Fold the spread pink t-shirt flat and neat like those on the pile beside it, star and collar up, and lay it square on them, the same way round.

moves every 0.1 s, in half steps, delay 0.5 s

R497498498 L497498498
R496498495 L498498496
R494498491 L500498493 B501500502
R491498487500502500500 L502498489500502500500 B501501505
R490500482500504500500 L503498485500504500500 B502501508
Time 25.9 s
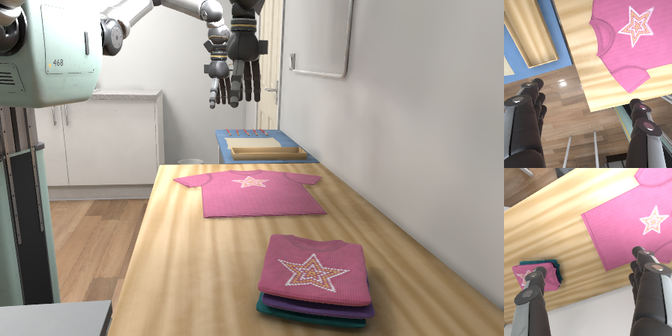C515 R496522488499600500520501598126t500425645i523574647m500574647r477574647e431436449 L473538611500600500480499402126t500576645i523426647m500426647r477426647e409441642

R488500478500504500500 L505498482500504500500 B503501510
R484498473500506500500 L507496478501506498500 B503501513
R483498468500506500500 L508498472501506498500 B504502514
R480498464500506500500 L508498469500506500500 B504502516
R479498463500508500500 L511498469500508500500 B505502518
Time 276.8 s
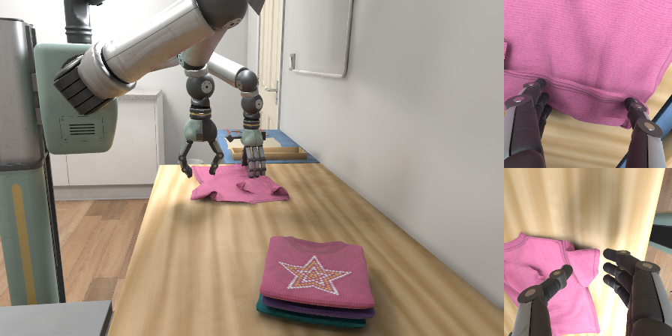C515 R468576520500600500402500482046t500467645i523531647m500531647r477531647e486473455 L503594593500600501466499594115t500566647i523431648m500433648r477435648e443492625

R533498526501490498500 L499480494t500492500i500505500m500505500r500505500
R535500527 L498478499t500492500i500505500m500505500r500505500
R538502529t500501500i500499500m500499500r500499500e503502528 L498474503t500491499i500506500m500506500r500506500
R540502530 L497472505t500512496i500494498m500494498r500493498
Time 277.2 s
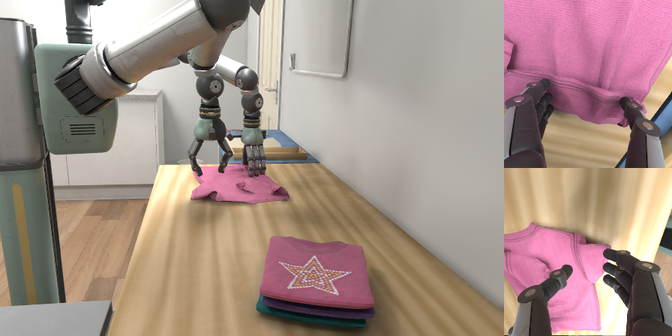C515 R476576525500600500404500473046t500467645i523531647m500531647r477531647e487473458 L503592591500600501466499594101t500558649i523437649m500438649r477438649e442491625

R525500521 L496482502t500512497i500494498m500494498r500493498
R507500507 L497492501t500513497i500496498r500494498
hold
R498498499t500501500 Lt500502499i500499500r500498500
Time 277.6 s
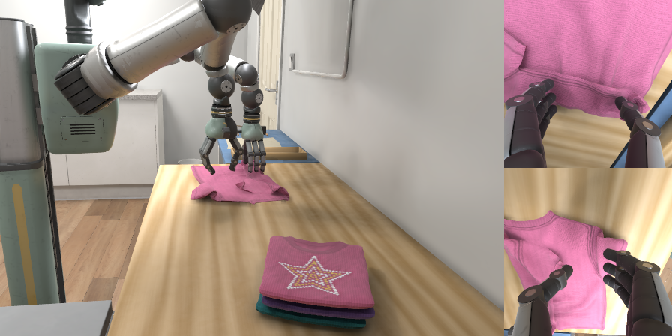C515 R484576530500600500405500470046t500467645i523531647m500531647r477531647e488474462 L503587591500600501466499594089t500550649i523442649m500443649r477444649e442489625

R507500507i500499500 L496494502t500499500i500502500m500503500r500502500
R520500520 L496484507t500497500i500501500m500501500r500501500
R527502529t500501500m500499500r500499500 L497476512t500492501i500504501m500502501r500503501
R530502531 L497476512t500498500i500502500m500502500r500501500
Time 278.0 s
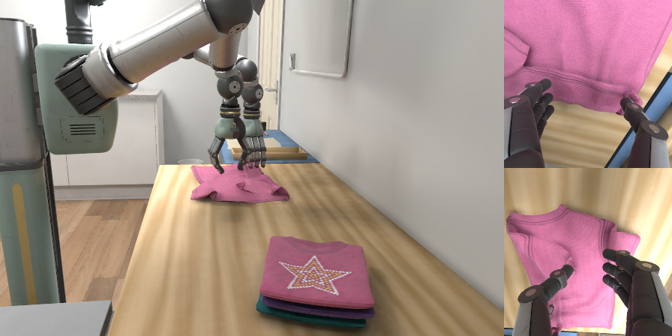C515 R487576533500600500405500470045t500468645i523531647m500530647r477530647e488474465 L503585592500600501466499594107t500562645i523438647m500437647r477437647e441487625

R531504529t500502500i500499500 L495476511t500499500i500504500m500504500r500503500
R531502529t500506499i500497500m500498500r500497500 L496476509t500500499r500503499
R531502529t500502500i500499500m500499500r500499500 L496480514i500504499m500504499r500503499
R529502528t500505499i500498500m500497500r500497500 L493488522t500498500i500504500m500504500r500503500
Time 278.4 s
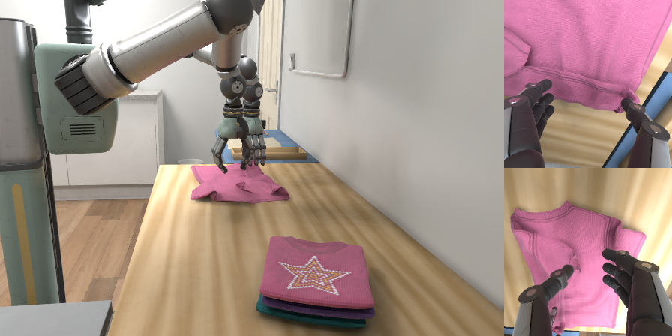C515 R491577537500600500405500470044t500468645i523530647m500530647r477530647e489475468 L503582593500600501466499594103t500560645i523439647m500439647r477438647e440486626

R527506524t500499500i500499500m500499500r500499500 L492492528t500498500i500504500m500505500r500505500
R523510520500500500500t500499500m500499500 L492492531t500497500i500505500m500505500r500505500
R519512515 L492494528i500505500m500505500r500504500
R519512512 L493494526t500497500i500505500m500504500r500505500
